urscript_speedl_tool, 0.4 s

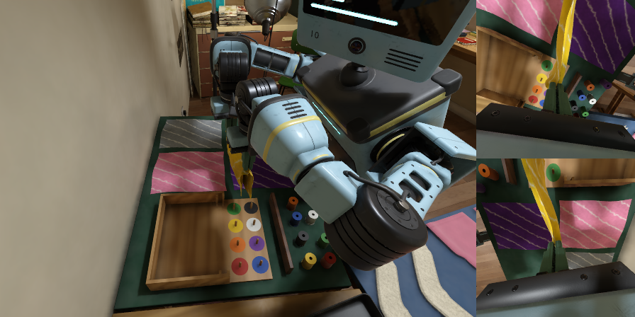R 3 446 562, 1 100 2, -95 1 -30, 2. L 52 446 425, 0 100 0, 96 0 29, 2. Base. Camera 643, 4 70 71, 100 -6 0

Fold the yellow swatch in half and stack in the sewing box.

speedl(in_tool([0.000, 0.000, 0.000, 0.00, 0.00, 0.00]), a=5) # right
rq_move(246) # right
speedl(in_tool([0.000, 0.000, 0.000, 0.00, 0.00, 0.00]), a=5) # left
rq_move(247) # left
set_base([-0.002, -0.002, 0.000])
